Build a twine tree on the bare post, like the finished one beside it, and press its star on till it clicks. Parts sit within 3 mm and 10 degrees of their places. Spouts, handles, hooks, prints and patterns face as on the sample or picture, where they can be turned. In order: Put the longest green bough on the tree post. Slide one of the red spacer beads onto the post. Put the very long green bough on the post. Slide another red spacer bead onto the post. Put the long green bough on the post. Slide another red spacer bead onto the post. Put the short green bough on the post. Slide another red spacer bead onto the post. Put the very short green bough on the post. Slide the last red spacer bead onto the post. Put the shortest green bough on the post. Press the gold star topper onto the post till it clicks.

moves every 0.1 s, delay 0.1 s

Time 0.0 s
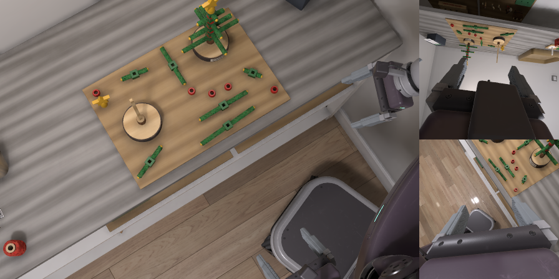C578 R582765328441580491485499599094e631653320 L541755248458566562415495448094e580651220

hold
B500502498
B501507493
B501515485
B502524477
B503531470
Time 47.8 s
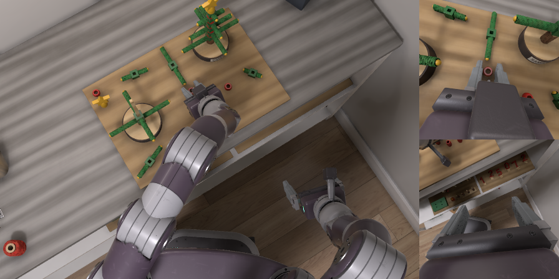C578 R565805290483580557595499530094e564693240 L490835359460568561583500555030e495738290

hold
L499499499500500500471
hold
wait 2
L499497499
L498491498
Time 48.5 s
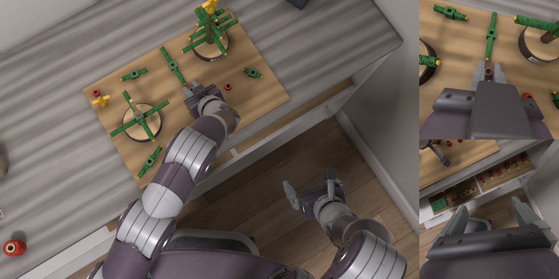C578 R565805290483580557595499530094e564693240 L490835359459568561583500555021e495738290

L496481494
L493470490
L490462486500498500500
L487456484500495500500
L485452483500493500500
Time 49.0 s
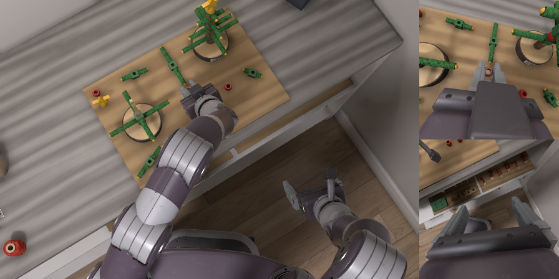C578 R565805290483580557595499530094e564693240 L487823356460568561583500555021e492727287

L483452482500492500500
L482453482500492501500
L480453482500492501500
L479454482499492500500
L476455482499492500500
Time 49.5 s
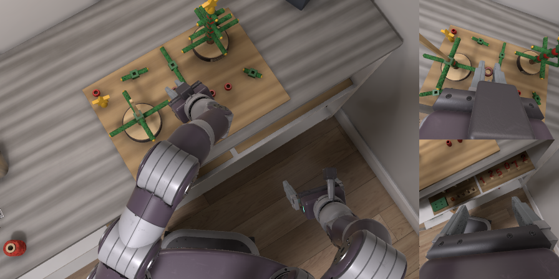C578 R565805290483580557595499530094e564693240 L479799347453568556576499565021e485707276

L473457483500493500500
L469460483500495501500
L466466484
L464475485
L469484489
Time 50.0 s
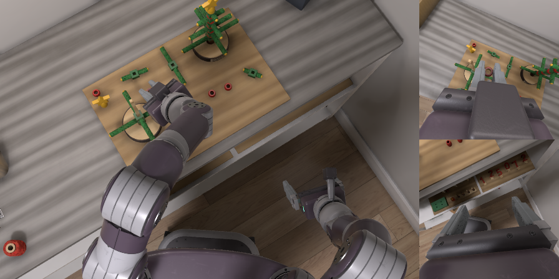C578 R565805290483580557595499530094e564693240 L465778338448568551570500572021e474692262

L478492493500499500500
L487497496
hold
hold
hold
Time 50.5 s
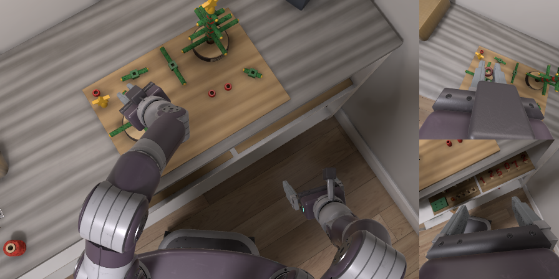C578 R565805290483580557595499530094e564693240 L455774334447568551569500572021e469688257

L500504499
L500509499
L500512499
L499511499
L499510498
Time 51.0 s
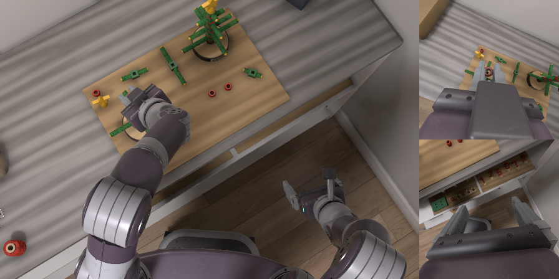C578 R565805290483580557595499530094e564693240 L455778334447568551569500572021e469690259

L499509498
L500514499
L500521499
L500530499
L500536499500500500500
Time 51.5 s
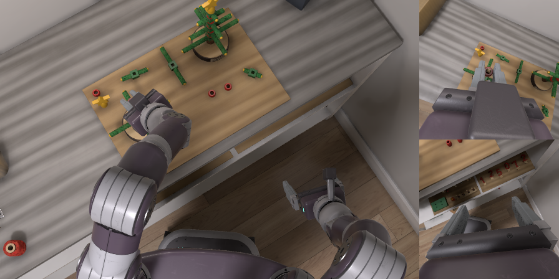C578 R565805290483580557595499530094e564693240 L455787334447568551569500572021e471693263

L499539499
L499538499
L500535498
L500530498
L500521498
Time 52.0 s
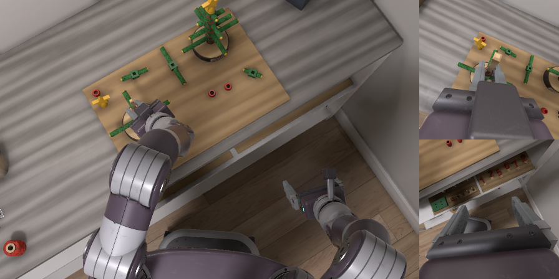C578 R565805290483580557595499530094e564693240 L455807334447568550569500573021e475704275

L499513498
hold
hold
L500500499
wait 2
L499500499500500500518
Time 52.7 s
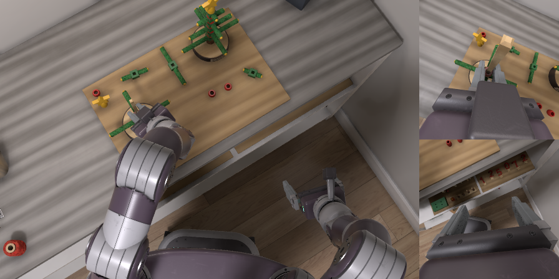C578 R565805290483580557595499530094e564693240 L455811334447568551569500572021e477709279

hold
hold
L500499499
L501498498
L504495495
L508490492
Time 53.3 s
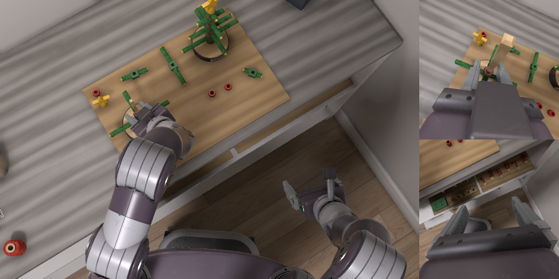C578 R565805290483580557595499530094e564693240 L455812334447568550569500572039e477709279

L518485489
L527482490
L531488499
L530498512
L526511528500504500500
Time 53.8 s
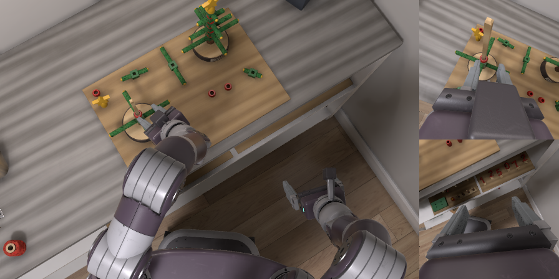C578 R565805290483580557595499530094e564693240 L466805331447568551569500572039e482705273

L521520540500508500503
L516525546500511500500
L512527548501513500500
L507527548501513500500
L503525548501512499500
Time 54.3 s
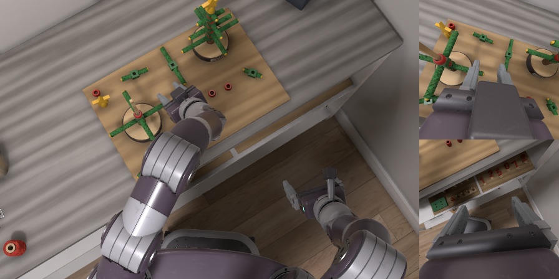C578 R565805290483580557595499530094e564693240 L477816352453568557578501563042e487719284

L501523546501508499500
L499520541
L499515530
L500509519
L500503509
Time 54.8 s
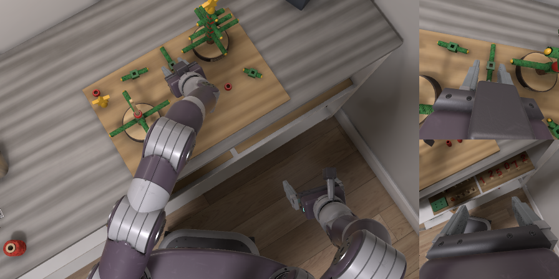C578 R565805290483580557595499530094e564693239 L477827374460568562584501554042e484736295

hold
hold
hold
L498502501
L497506503501500500500
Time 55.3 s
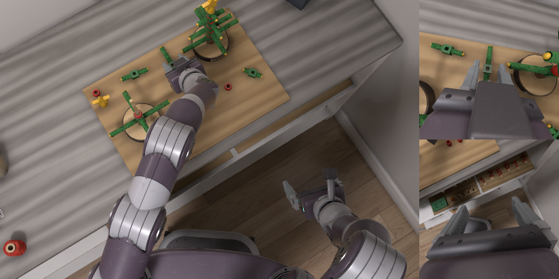C578 R565805290483580557595499530094e564693240 L477828376460567562585500553042e484738296

L496510504
L495513505501499500500
L496511504
L498507501
L499503499
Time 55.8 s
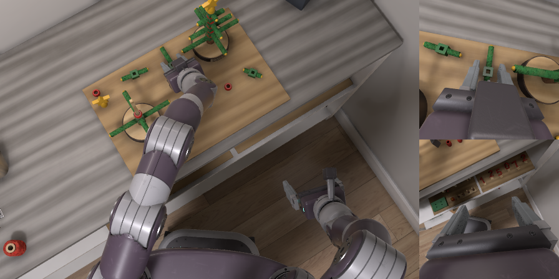C578 R565805290483580557595499530094e564693240 L476834379459567563584500554042e483744298

hold
hold
L499498500500500500489
hold
L500499499
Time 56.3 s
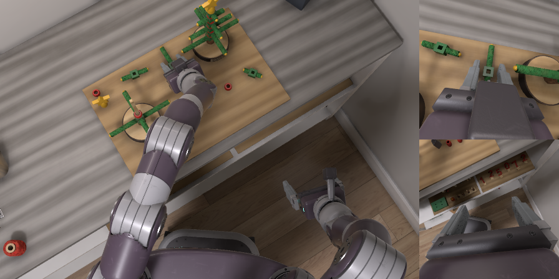C578 R565805290483580557595499530094e564693240 L475835379460567563584500554031e483745298

hold
hold
L499499499500500500470
hold
hold
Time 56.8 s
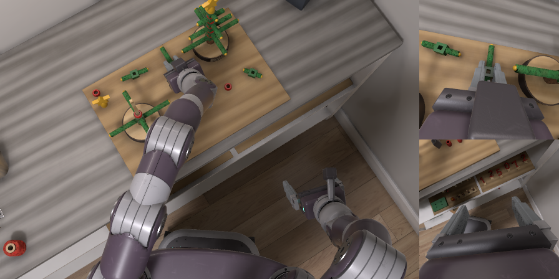C578 R565805290483580557595499530094e564693240 L476835379459567563584500554021e484745298

hold
L499498499
L499494497
L498487494500501500500
L498477488500504500500
L497469483500507500500
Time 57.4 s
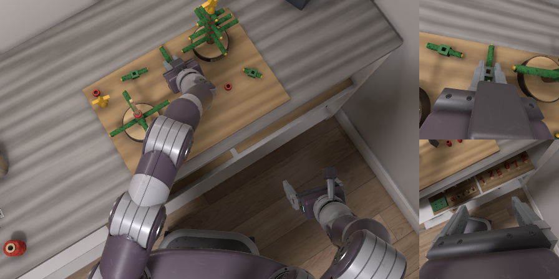C578 R565805290483580557595499530094e564693240 L475831377460567563585500553022e483742298

L497463479500511500500
L499462479500515500500
L500464480499517500500
L501467482499518500500
L502468483499518499500
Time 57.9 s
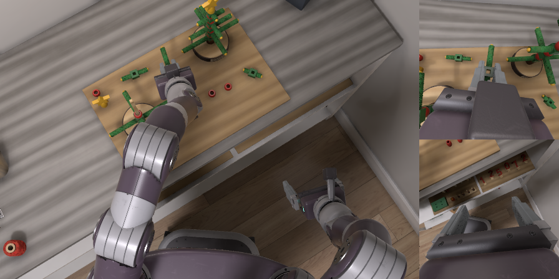C578 R565805290483580557595499530094e564693240 L475813367477566571595500530022e477720288

L503469483500518499500
L503468484500519500500
L504468484500519500500
L504467484499519500500
Re500500499 L504467484499518500500e484478475
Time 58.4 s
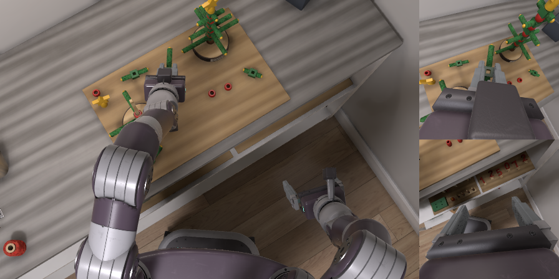C578 R565805290483580557595499530094e564693240 L478796359503566575600500497022e468705275

L503468485500518500500
L502468486500518500500
L499469485500518500500
L496470483500518500500
L489474482500519499500
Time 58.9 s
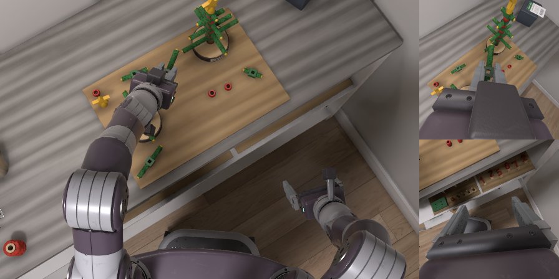C578 R565805290483580557595499530094e564693240 L478779351526566570594500465022e460693263

L481480481499519499500
L472488480499519500500
L465495480499518500500
L463500482499513500500
L465503484500508500500
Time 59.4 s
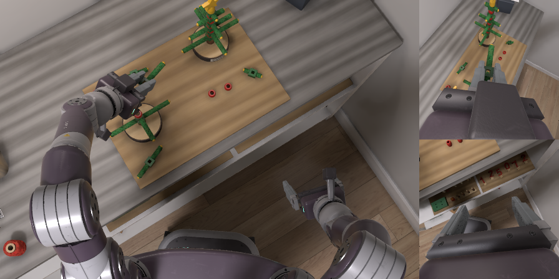C578 R565805290483580557595499530094e564693240 L465772341547567558577500437022e451687258

L474503489500505500500
L484502493
L492501497
hold
L500499499
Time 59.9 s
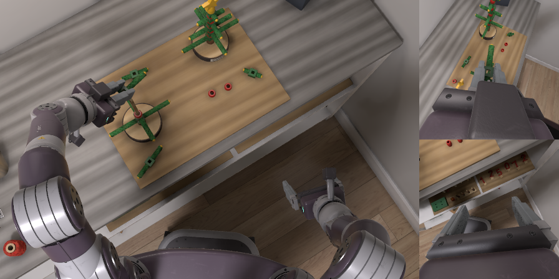C578 R565805290483580557595499530094e564693240 L456774337551567555573500432022e444688258

hold
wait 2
L501501498500503500500
L503502496500506500500
L504504495500511500500
L505505493501514500500
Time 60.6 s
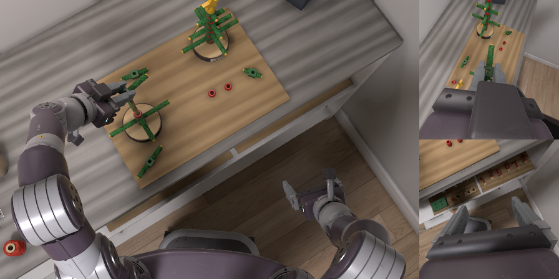C578 R565805290483580557595499530094e564693240 L456774336554567551569500428022e444689259

L505508493500514499500
L505509495500511499500
L503509497500506500500
L502509498
L501510498
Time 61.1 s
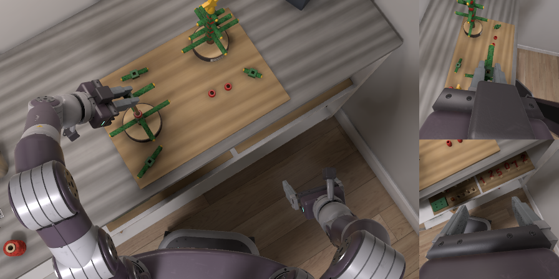C578 R565805290483580557595499530094e564693240 L458779334563567541554500416022e441692265

L500512499
L500521499
L500531499
L500537498
L499538498
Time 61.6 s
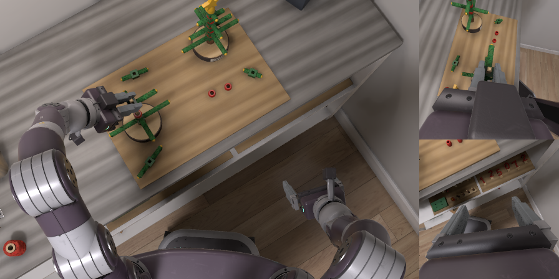C578 R565805290483580557595499530094e564693239 L459791334563567540554500416022e438697270

L500536499
L500532499
L500523498
L500513498
L500505498
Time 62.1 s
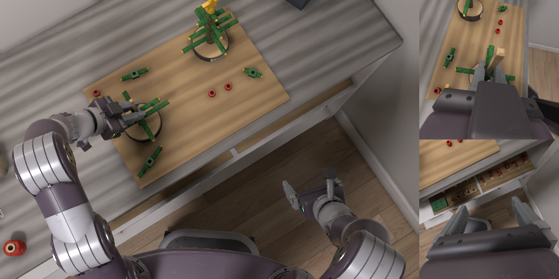C578 R565805290483580557595499530094e564693239 L459807334563567541555500416022e434708280

hold
hold
hold
L500500498500501500517
hold
hold
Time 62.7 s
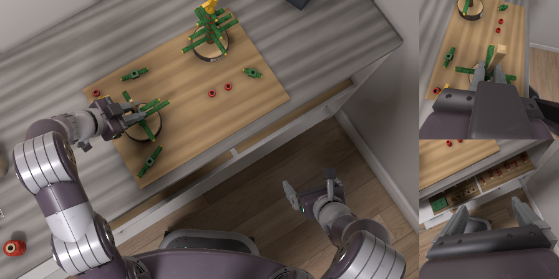C578 R565805290483580557595499530094e564693240 L459808334563566541554500416023e434709280

hold
L498497498
L495494496
L487488493
L477482489
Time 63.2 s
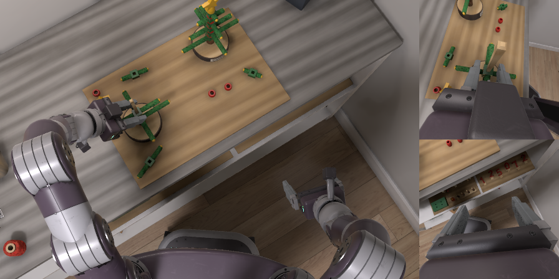C578 R565805290483580557595499530094e564693240 L458807333563566541554500416039e433708280

L467481489500501500500
L461486493499504500500
L458496502499506501495
L458508511499506501500
L461519519499506501496
